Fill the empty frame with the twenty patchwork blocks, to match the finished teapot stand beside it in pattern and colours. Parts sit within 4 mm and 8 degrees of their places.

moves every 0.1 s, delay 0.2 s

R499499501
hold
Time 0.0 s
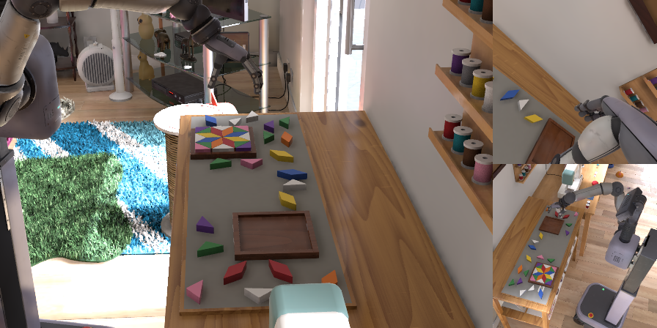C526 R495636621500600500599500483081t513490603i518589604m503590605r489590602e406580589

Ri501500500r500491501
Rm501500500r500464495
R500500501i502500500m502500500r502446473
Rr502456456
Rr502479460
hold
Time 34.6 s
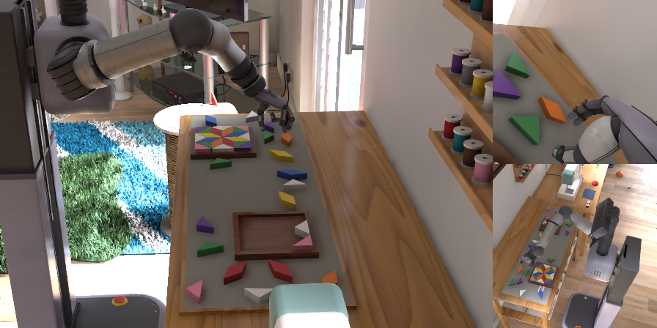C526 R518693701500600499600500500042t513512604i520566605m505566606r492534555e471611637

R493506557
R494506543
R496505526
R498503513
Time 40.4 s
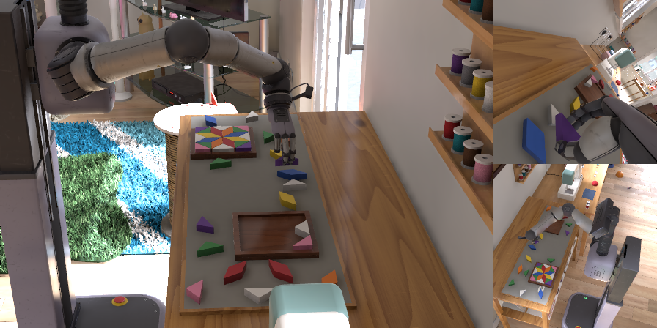C526 R524691646500600500509500400025t513518604i520556605m505555605r492534553e470613626

R504501451500526500500e499512486
R504501451499526500500e499514487
R503502451499526500500e500516488
R503502451499526500500
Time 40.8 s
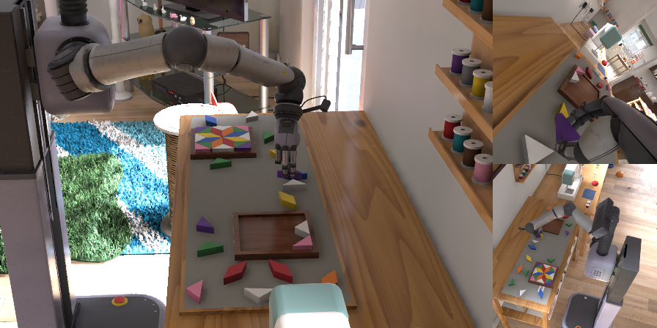C526 R525691630500600500481500402025t513518604i520556605m505555605r492534553e469616622

R503502451500526500500
R504502451500526500500
R503503453500525500500
R503505459499522500500
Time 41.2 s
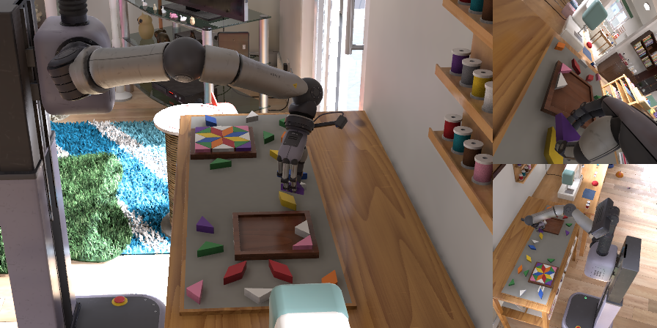C526 R527692615499600500454500411025t513518604i520556605m505555605r492534553e469621618

R502507467499518499500
R501506479499512499500
R500504489
hold
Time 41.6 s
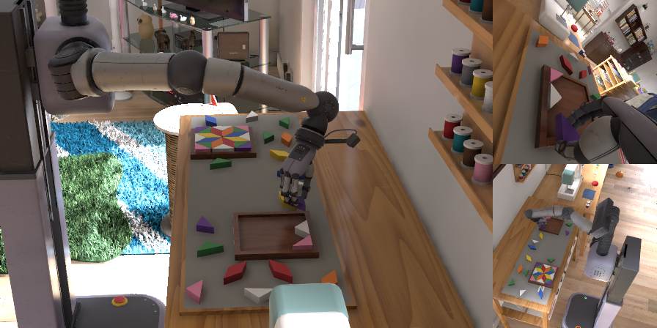C526 R528694602499600500435500424025t513518604i520556605m505555605r492534553e471628619

hold
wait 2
R498499500500498500500
R498500499501497501500
R498502498501497501500
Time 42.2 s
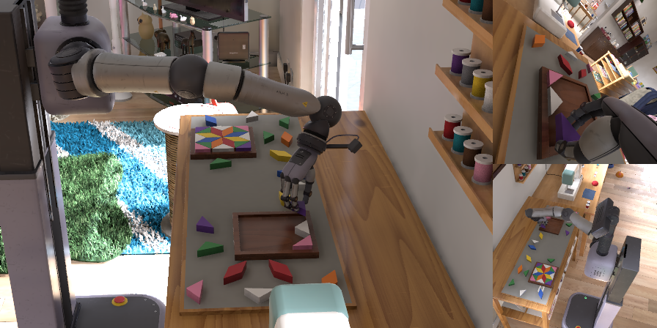C526 R528695600500600500432500427025t513518604i520556605m505555605r492534553e472630620

R498504499
R499507500500499500500
R499509501
R499509501
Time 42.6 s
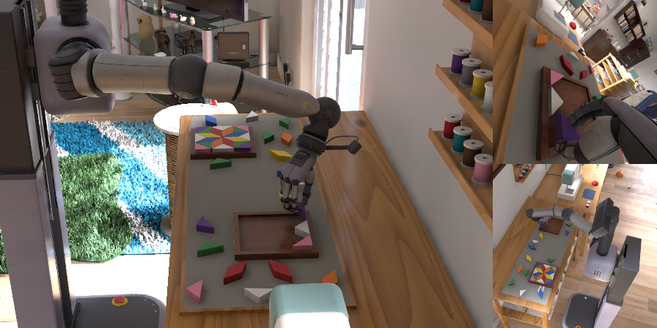C526 R528696599499600500434500425025t513518604i520556605m505555605r492534553e471630619

R500508502
R501506502
R502504503
R502502503
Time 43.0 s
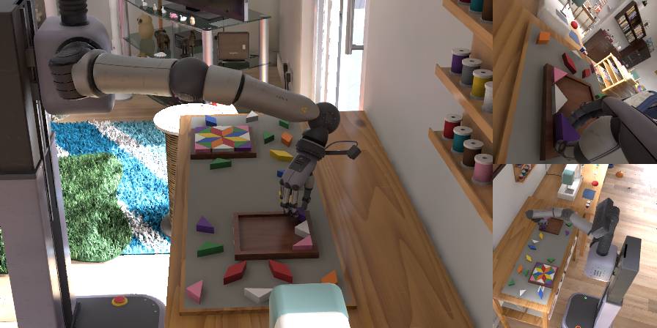C526 R528699599499600500434500424025t513518604i520556605m505555605r492534553e472632620

R502501503
hold
hold
hold
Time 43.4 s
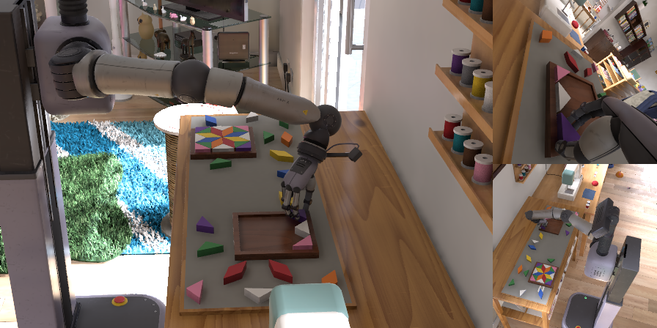C526 R529700600499600500435500424025t513518604i520556605m505555605r492534553e473634621

hold
Rt500502500i500499500m500498500
Rt500499500i500499500m500499500
Rt500498500i500501500m500501500
R499498501t500497500i500503500m500503500
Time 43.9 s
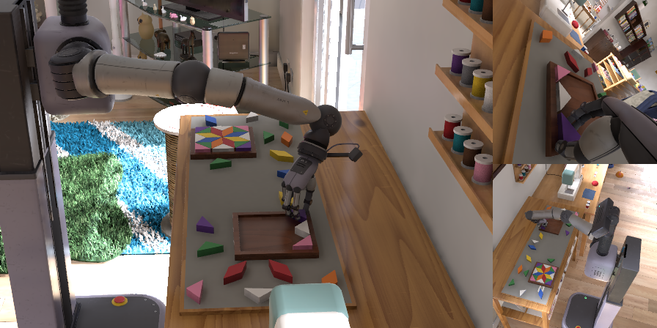C526 R529700600499600500435500424025t513519604i520556605m505556606r492534553e473634621

R499496501t500496500i500504500m500504500
R499494501t500496500i500506500m500507500r500500501
R499489500t500499500r500500502
R497486500
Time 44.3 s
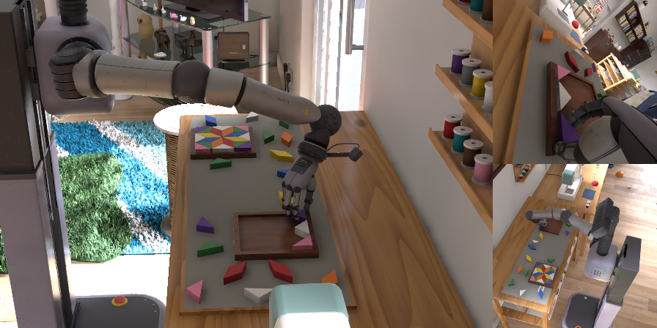C526 R529700600499600500435500424030t513516604i520559605m505558606r492534553e473634621

R488483499500502500500r500500502e492483483
R475483498500505500500e484476470
R458485496500509500500
R444488494500511500500
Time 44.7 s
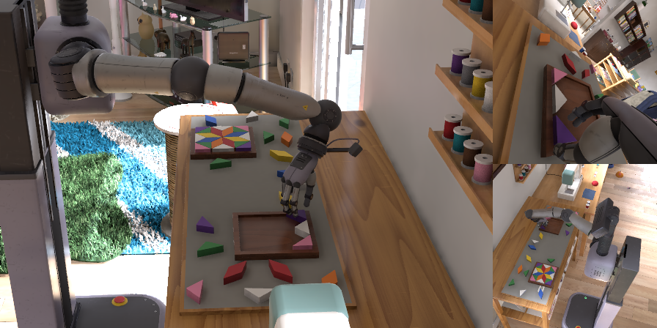C526 R528697600499600500434500425036t513515604i520563605m505564606r492534555e472631620

R434492493500513500500
R430495493500514500500e456473454
R428498493500515500500e455474461
R428500494500515500500e455475467
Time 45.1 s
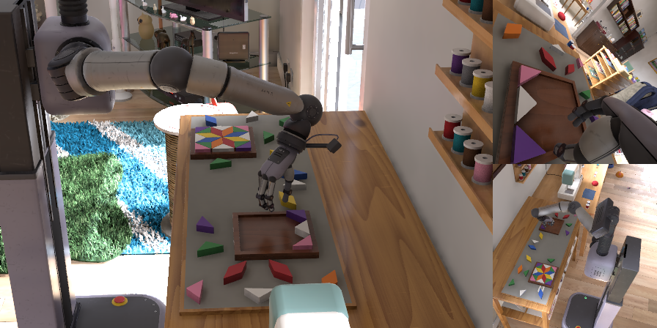C526 R514693598500600500427500432036t513515604i520563605m505564606r492534555e462621606

R431503495500514501500e460473478
R436505495501513501500e471463496
R447508495500511501500e483461509
R459509495500509501500e493466515
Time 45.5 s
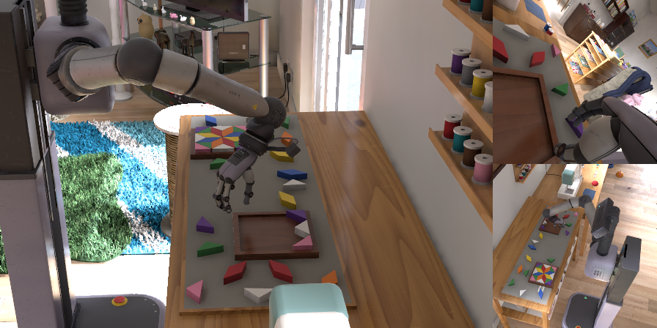C526 R493693595501600500418500443036t513515604i520563605m505564606r492534555e449613594

R474507496e498479512
R487504498500504500500
R495501499500502500500
hold
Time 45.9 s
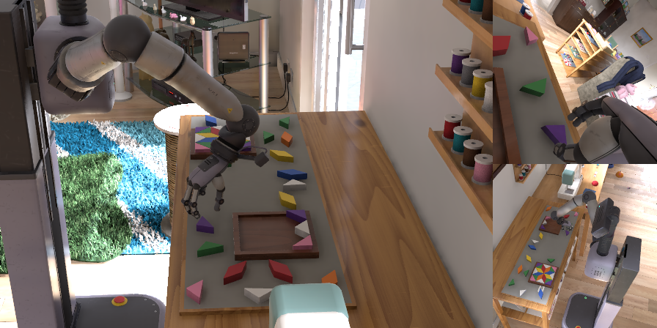C526 R478695594500600500412500452036t513515604i520563605m505564606r492534555e445602597

hold
hold
R499507501500499500500
R499514501
R500518501
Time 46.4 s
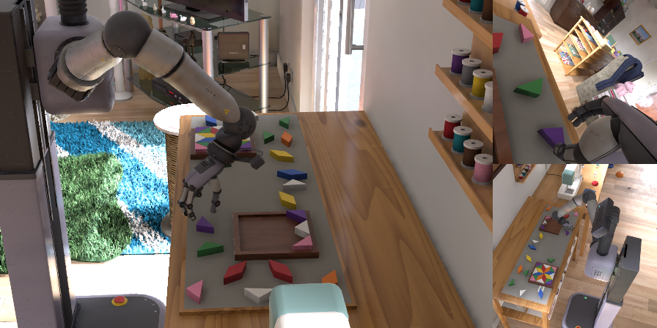C526 R477696593500600500412500453036t513515604i520563605m505564606r492534555e445601598

R500517501e511507505
R500512501
hold
hold
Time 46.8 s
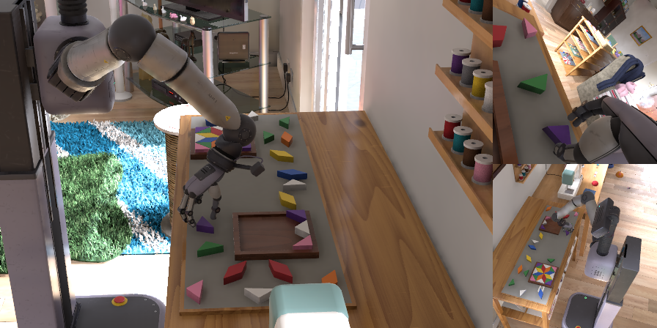C526 R477701593500600500412500453036t513515604i520563605m505564606r492534555e447603598

hold
R500500500
hold
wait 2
R499499501t500504500i500496500m500495499
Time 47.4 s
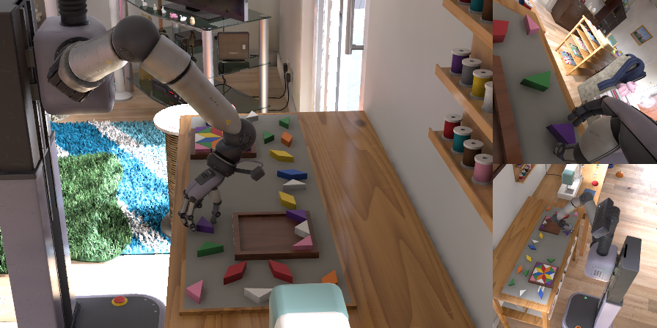C526 R477703593500600500412500453036t513515604i520563605m505564606r492534555e448604599

Rt500505500i500495500m500494499
Rt500505500i500495500
Rt500504500i500495500m500495500
Rt500504500i500495500m500496500
Rt500504500i500495500m500496500
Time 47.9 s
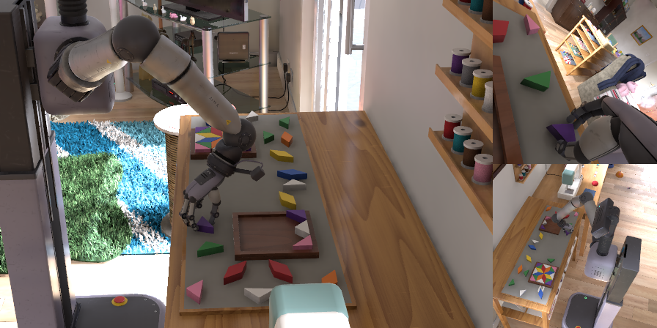C526 R477702593500600500412500453027t513519604i520559605m505559605r492534555e448604599

Rt500504500i500495500m500495500
Rt500502500i500499500m500499500
Rt500505499i500498499m500499499r500500498
hold
Rt500507498i499496499m500496499r500500497
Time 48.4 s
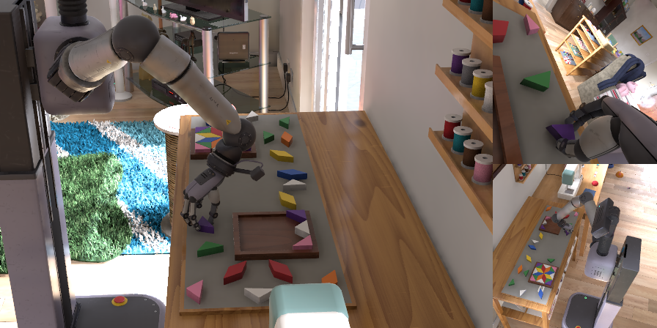C526 R477702593500600500412500453021t513521605i520554606m505555606r492534555e448604599

R500496501
R500492501e500492506
R499484501t501506499r500501498e499485511
R501478499500499500500e499480515
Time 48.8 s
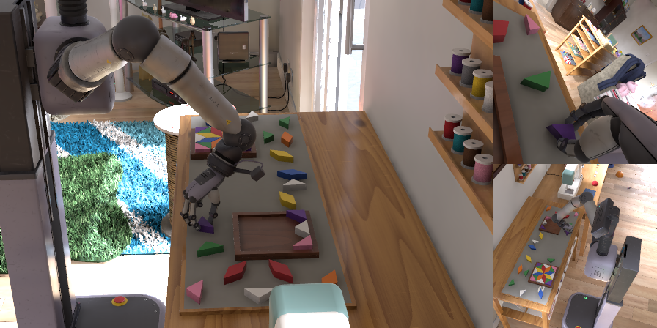C526 R477702593500600500412500453020t513522604i520554605m505555605r492534552e448604599

R508474492500496500500e500481516
R518475482500493500500
R532481468500487500500
R542488458500483500500
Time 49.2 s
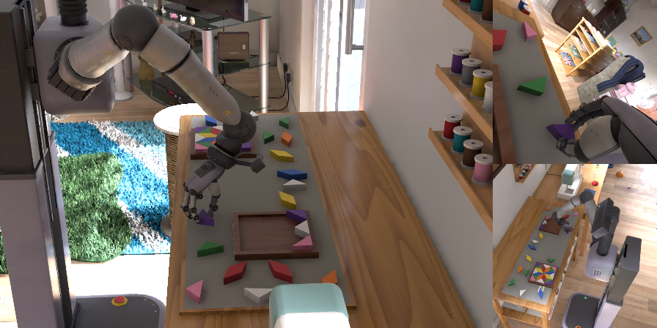C526 R478697593500600500413500452020t513522605i520554605m505554605r492535551e448599603

R547494452499481500500
R547499453499481500500e518526497
R539505460499483500500e516528496
R529509470500487500500
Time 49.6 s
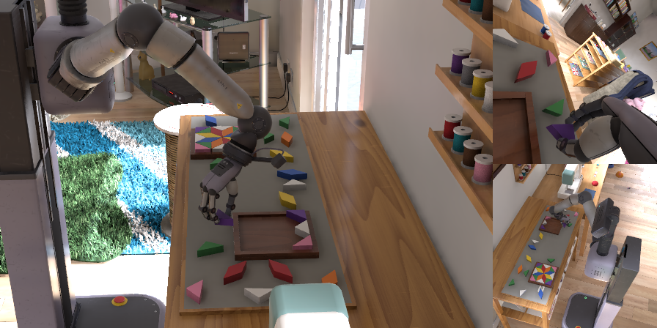C526 R489692581500600501421500439020t513522605i520554605m505554605r492535551e451600605

R517508482
R509505491
hold
R500500499499499499500
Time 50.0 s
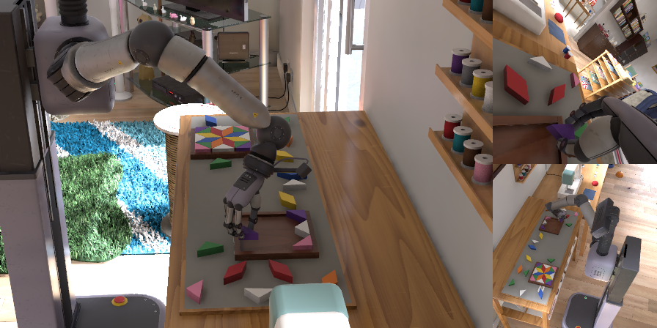C526 R500694571499600501431500428020t513522605i520554605m505554605r492535551e456608604

hold
hold
hold
R500501501
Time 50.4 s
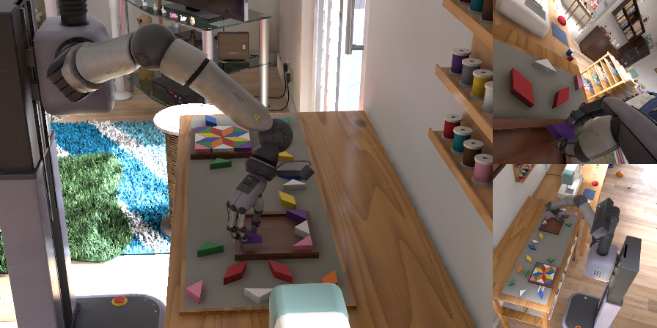C526 R501695570500600500432500426020t513522605i520554605m505554605r492535551e456609604

R500504501500499500500
R500507501
R499509501
R499509501
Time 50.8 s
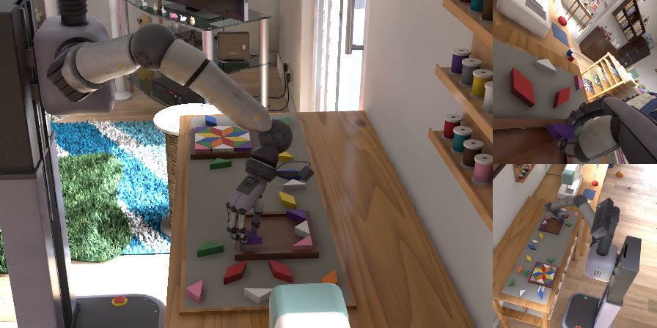C526 R501696570500600500433500426020t513522605i520554605m505554605r492535551e456609604

R499509500
R498507499
R497505499
R497503499
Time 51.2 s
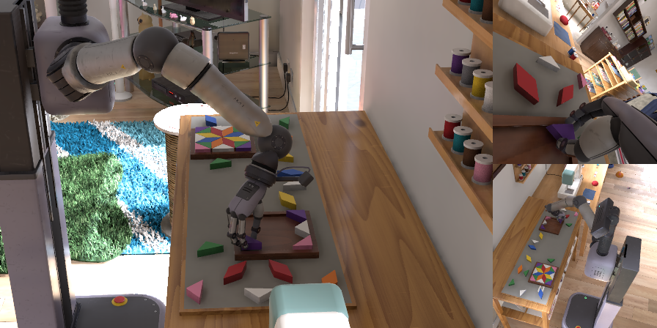C526 R501699570500600500433500426020t513522605i520554605m505554605r492535551e457611604

R497501499
hold
hold
hold
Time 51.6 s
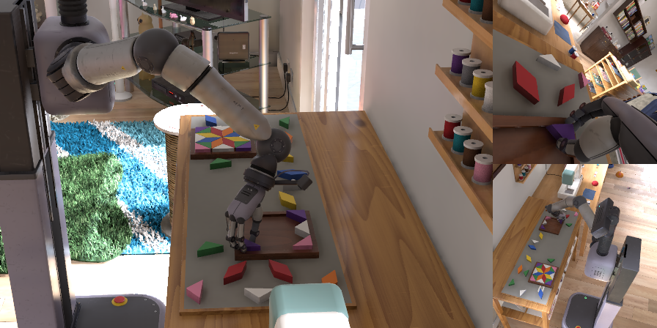C526 R500700569500600500433500426020t513522605i520554605m505554605r492535551e457612604

Rt500505499i500498499m500498499
Rt500502500i500499500m500499500
Rt500499500i500501500m500501500
R500498501t500498500i500502500m500502500
R500497501t500497500i500504500m500504500
R499494501t500496500i500505500m500505500
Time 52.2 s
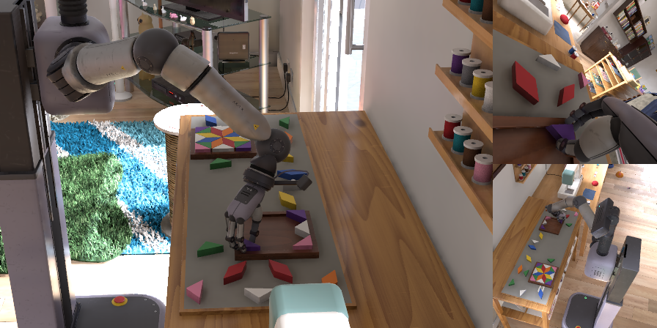C526 R500700569500600500433500426021t513521605i520554606m505555605r492535551e457612604

R499490501t500494500i500508500m500508500r500499502
R499486499500499500500t500496500m500506500r500499503
R501484490500494500500r500499504
R503485479500488500500
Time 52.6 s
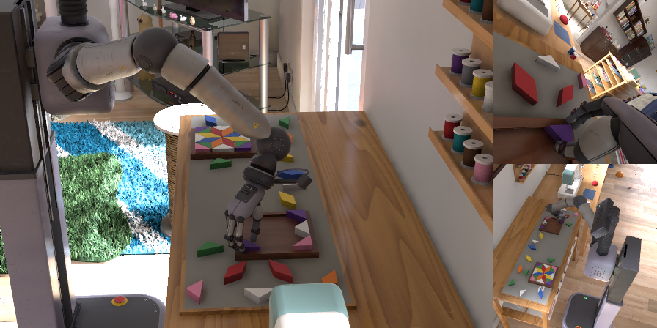C526 R500699569500600500433500426031t513517605i520560605m505560605r492535551e457611604

R504488467500482500500r500500502e489500487
R505491460499479500500e488503485
R506493457499477500500
R506495456499476500500
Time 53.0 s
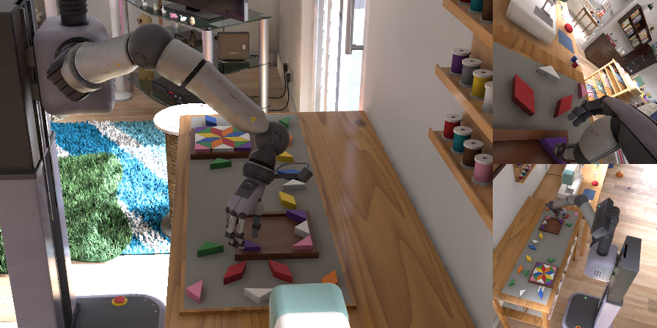C526 R501695564500600500441500420037t513515605i520564605m505564605r492534555e454609602

R507497456500476500500
R506499455500476500500
R506501455499476500500
R505503456499476499500
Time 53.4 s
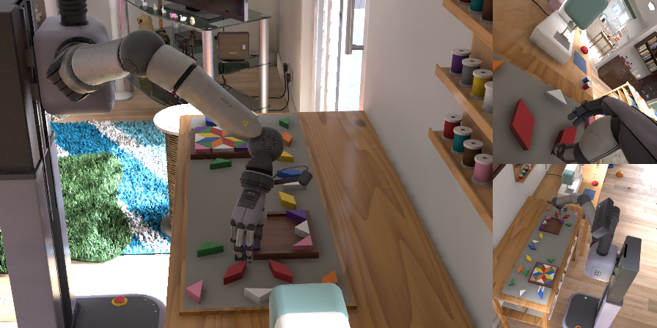C526 R503693550500600500462500407037t513514605i520564605m505564605r492534555e451611597

R505505461499479499500
R504507469499483499500
R503506480499489499500
hold
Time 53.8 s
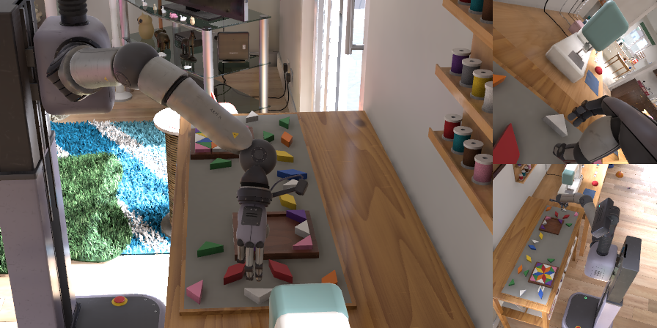C526 R505694536500600500487500401037t513514605i520564605m505564605r492534555e449616593

hold
R499499499500499500500
hold
hold
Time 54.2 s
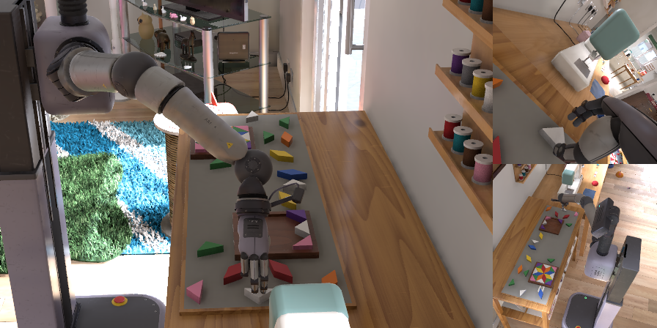C526 R506696531500600500496500400037t513514605i520564605m505564605r492534555e448619591

hold
R500506502
R500512503
R500517503
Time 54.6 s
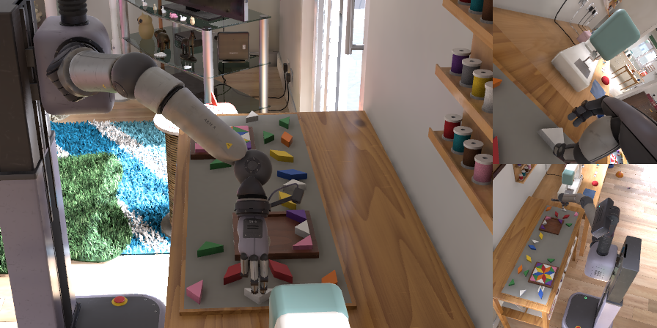C526 R506696531500600500497500400037t513514605i520564605m505564605r492534555e448620591

R500516502e503512499
R500512501
hold
hold
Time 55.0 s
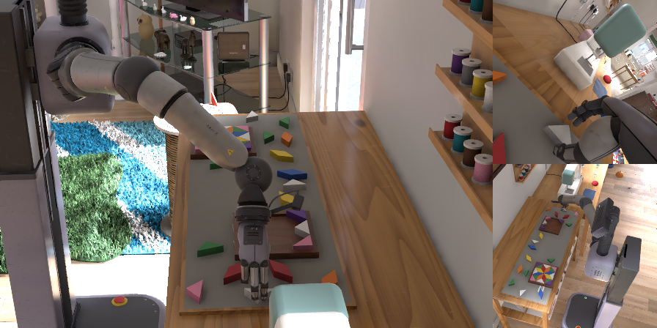C526 R506701531500600500497500400037t513514605i520564605m505564605r492534555e449622591

hold
R499500501
hold
hold
hold
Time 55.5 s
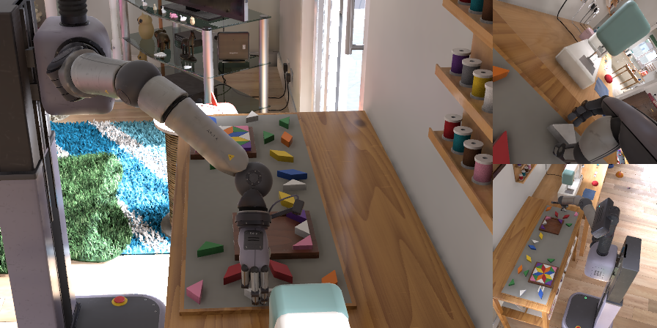C526 R506702531500600500497500400037t513514605i520564605m505564605r492534555e449624591

hold
hold
R499498501
R499498502
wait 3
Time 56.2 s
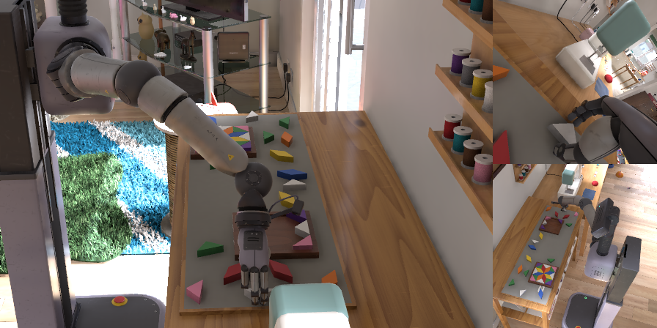C526 R506703531500600500497500400037t513514605i520564605m505564605r492534555e449623591

Rt500505500i500495500m500495500
Rt500506500
Rt500506500i500495500m500495500
Rt500505500i500494500m500495500
Rt500505500i500495500m500495500
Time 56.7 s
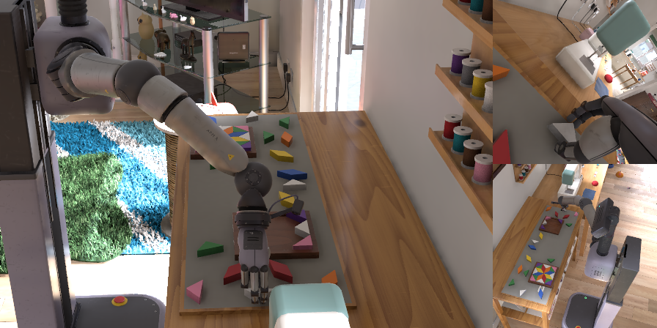C526 R506702531500600500497500400029t513519605i520560605m505560605r492534555e449623591

Rt500505500i500494500m500495500
Rt500500499
Rt500505499i499498499m500498499
R500498501t500506498i499498499r500500498
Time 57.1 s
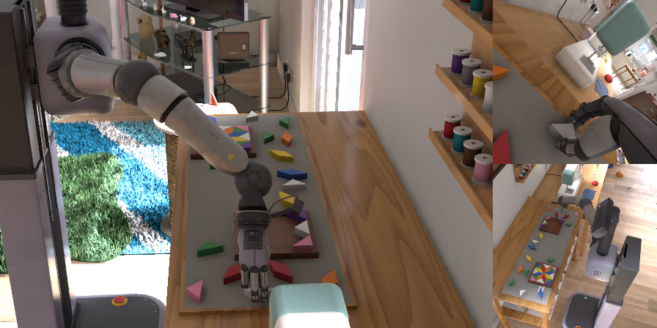C526 R506702531500600500497500400021t513522605i520555606m505556606r492534555e449623591

R500495501t501508498i499498499m500498499
R499491501m500497499r500500497
R499484501i500496499
R499478503t500506499r500500498
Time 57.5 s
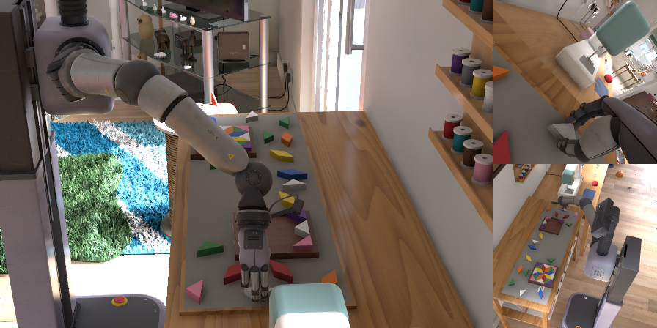C526 R506702531500600500497500400020t513523604i520555605m505556605r492534554e449623591

R501474513
R503473527500499500500
R505478546500498500500r500501499e493466509
R506484561e497466513
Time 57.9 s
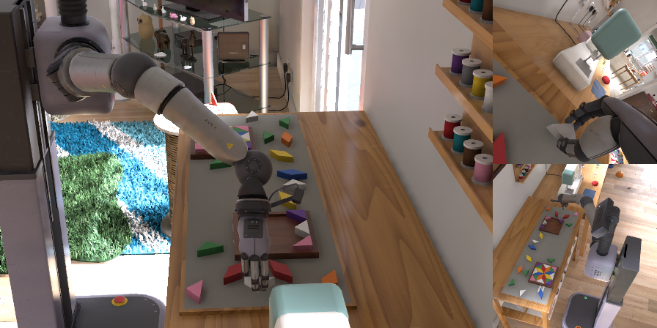C526 R507696533500600500497500400019t513523604i521554605m505555605r492534551e448619591

R507489570500497500500e501467518
R508493574e505470522
R508495576500497501500e509474525
R508498577500497501500e511478526
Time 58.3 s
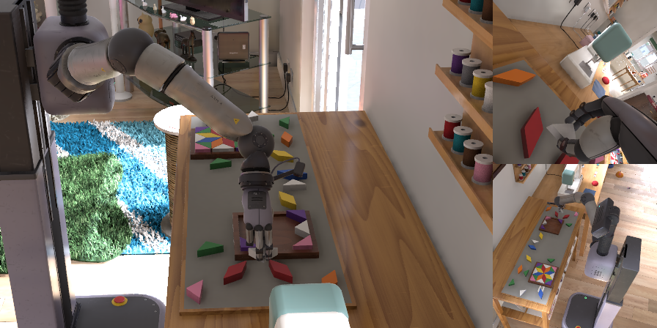C526 R509691551500600500499500400019t513523604i521554605m505555605r492535551e447609595

R508499577500497501500e514482528
R508501576500497500500e515486529
R507503573e517490529
R507506568501498500500
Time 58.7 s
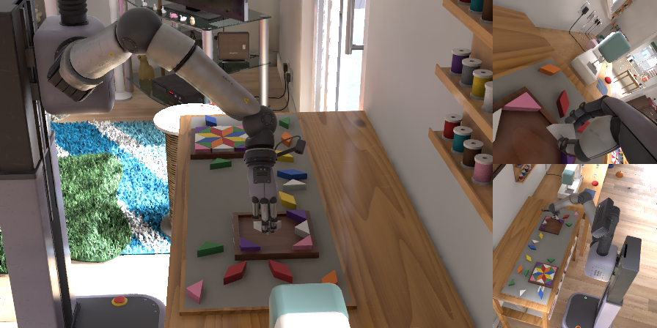C526 R511690574500600499502499400019t512523604i521554605m505555605r492535551e450601603

R505509556501498500500
R504512543
R502510526
R501506514
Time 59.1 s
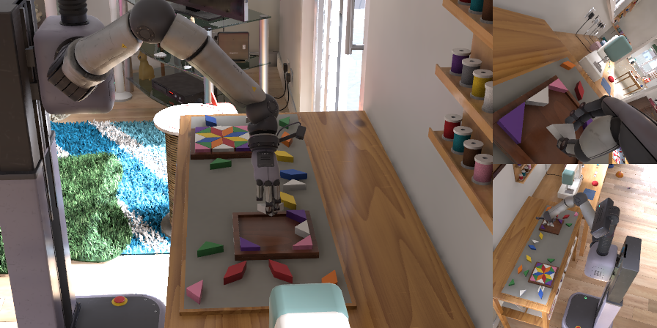C526 R513693594500600500505500400019t512523604i521554605m505555605r492535551e455598612

R500502506500499500500
hold
hold
hold
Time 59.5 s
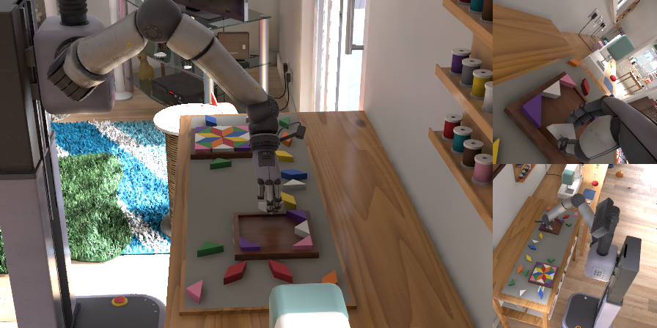C526 R514695599500600500505500400019t512523604i521554605m505555605r492535551e458599615

R500501500500501500500t502506499
R500504500
R500507500
R500510500
R500510501
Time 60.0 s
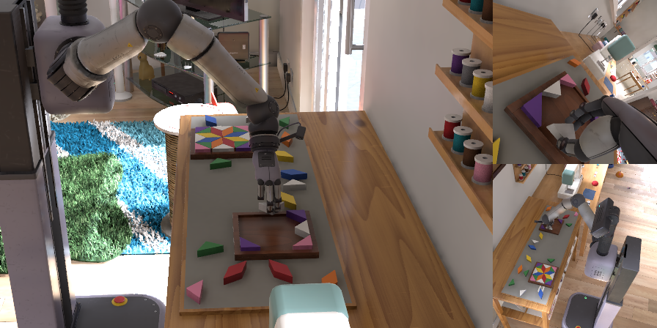C526 R514695599500600500505500400019t513523605i521554605m505555605r492535551e458599616

R499509501
R499507502
R499504503
R500502503
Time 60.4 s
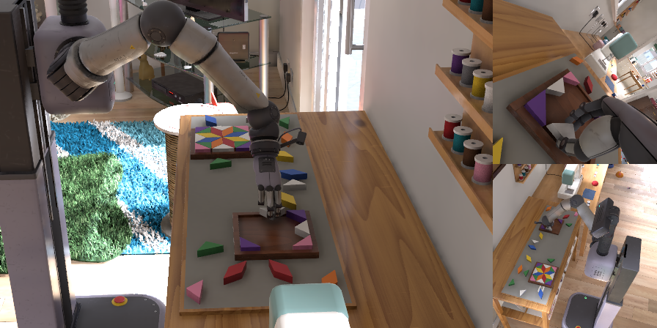C526 R514699599500600500505500400019t514523605i521554605m505555605r492535551e460601616

R500501503t499506499
hold
hold
hold
